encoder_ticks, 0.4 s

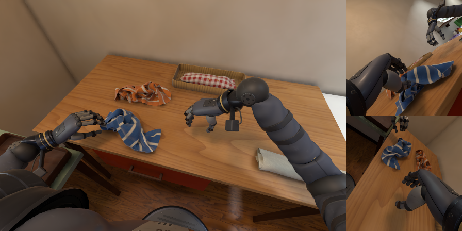R joints 47 23 -48 112 66 -85 -12, 441 7 956, -1 0 -100, 19 98 0, 56, tips 15 12 125, 21 82 125, 4 84 125, -12 83 122, -27 84 110. L joints -52 43 36 113 -27 48 76, 351 364 939, 61 -50 -62, -48 39 -79, 28, tips 15 -25 125, 21 -68 125, 4 -68 125, -12 -69 122, -28 -71 109. Torso joints 704. Base. Head 15 52. Camera 123 19 1409, 60 16 -79, 26 -97 0
2587,2306,1500,3320,2795,1085,1909,56,15,12,125,21,82,125,4,84,125,-12,83,122,-27,84,110,1454,2536,2456,3334,1743,2589,2918,28,15,-25,125,21,-68,125,4,-68,125,-12,-69,122,-28,-71,109,704,0,0,2048,2218,2639

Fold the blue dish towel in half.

2634,2181,1439,3191,2819,1096,1801,46,15,16,124,21,78,125,4,81,125,-12,81,122,-27,83,110,1466,2534,2437,3321,1740,2592,2906,27,15,-25,124,21,-68,125,4,-67,125,-12,-69,122,-28,-71,109,704,0,0,2048,2218,2640
